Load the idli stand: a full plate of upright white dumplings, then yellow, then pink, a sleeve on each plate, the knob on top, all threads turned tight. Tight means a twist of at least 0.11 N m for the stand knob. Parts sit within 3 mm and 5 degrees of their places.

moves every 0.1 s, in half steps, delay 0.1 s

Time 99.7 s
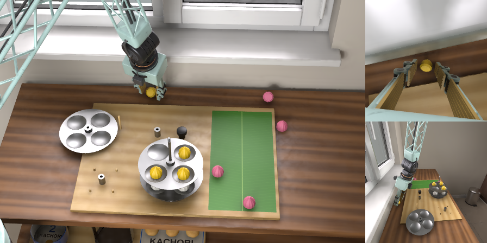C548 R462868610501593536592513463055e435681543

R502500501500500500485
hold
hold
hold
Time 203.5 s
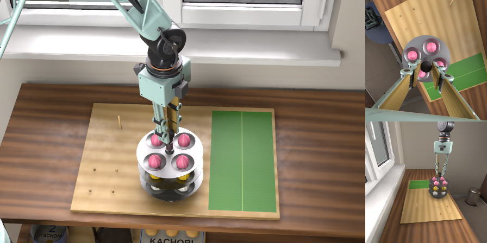C548 R483813516500600500556500583032e430629481

hold
hold
R500504500500534500500
R500504500500568500500
R500504500503582500500
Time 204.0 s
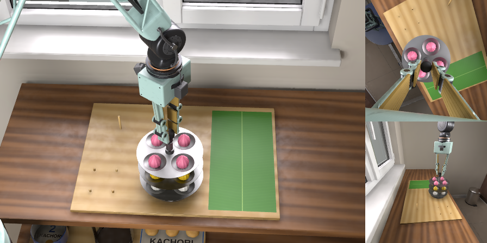C548 R483813516500600499563500577032e430630481

R500504500501582498500
R500504500500584500500
R500504500500584500500
R500504500500584500500
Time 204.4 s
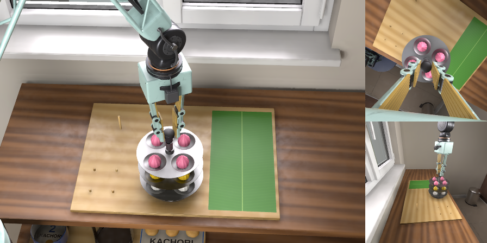C548 R483813517500600500596500526032e430630481

R500504500500584500500
R500504500500584500500
R500504500500582500500
R500504500500582500500
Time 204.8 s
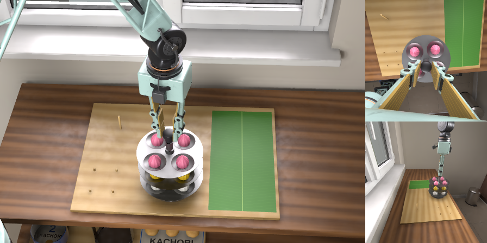C548 R483814516500600500594500465032e430630481

R500504500500584500500
R500504500500584500500
R500504500500582500500
R500504500500582500500
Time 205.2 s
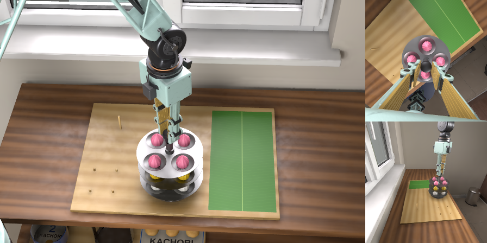C548 R483814516500600500556500417032e430630481

R500504500500584500500
R500504500500584500500
R500504500500584500500
R500504500500582500500
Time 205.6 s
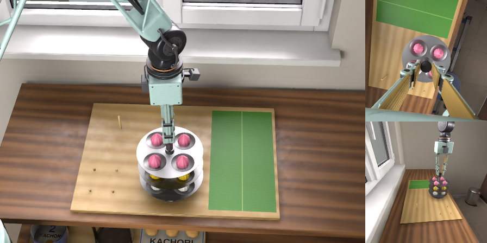C548 R483814516500600500497500400032e430630481

R500504500500582500500
R500504500500584500500
R500504500500584500500
R500504500500584500500
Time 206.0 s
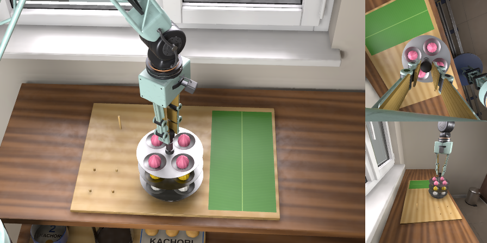C548 R483814516500600500440500420032e430630481

R500504500500584500500
R500504500500582500500
R500504500500582500500
R500504500500584500500
